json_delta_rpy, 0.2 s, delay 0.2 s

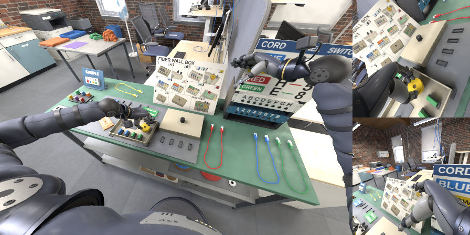R 584 -116 334, 12 75 -65, 95 11 30, 96, tips 15 -12 123, 21 106 124, 4 106 125, -13 107 122, -28 104 102. L 463 263 54, 1 0 -100, -82 57 -1, 27, tips 15 -25 124, 23 -67 125, 6 -67 125, -10 -40 66, -22 -39 59. Base. Camera 123 15 563, 64 14 -76, 21 -98 0

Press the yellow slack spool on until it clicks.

{"left": {"position": {"x": -0.9, "y": 0.0, "z": 3.2}, "grip": 0.42, "thumb": {"thumb_x": 0.2, "thumb_y": 8.3, "thumb_z": -0.3}, "index": {"index_x": 0.7, "index_y": -10.5, "index_z": -0.8}, "middle": {"middle_x": 0.7, "middle_y": -11.1, "middle_z": -0.5}}}
